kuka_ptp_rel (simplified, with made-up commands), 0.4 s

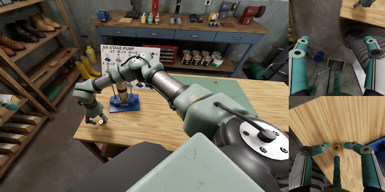R joints 84 11 -111 78 -114 80 -46, 530 -33 36, 0 0 -100, 3 -100 0, 43, tips 0 -30 147, 26 15 146, -26 15 146. L joints 119 44 -93 106 -109 125 -70, 438 217 395, 0 0 -100, 0 -100 0, 142, tips 0 82 147, 71 -41 147, -71 -41 147. Torso joints 427. Base. Head -35 48. Camera 92 -44 640, 55 -38 -74, -57 -82 0

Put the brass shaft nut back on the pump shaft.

R: PTP_REL {A1 -2.49, A2 -0.43, A3 0.32, A4 -1.84, A5 -1.48, A6 -0.62, A7 7.37}
R: GRIP(32.2)
R: SET_thumb({thumb_x 0.0, thumb_y 8.3, thumb_z 0.0})
R: SET_index({index_x -4.6, index_y -3.4, index_z -0.1})
R: SET_middle({middle_x 5.0, middle_y -3.3, middle_z -0.1})
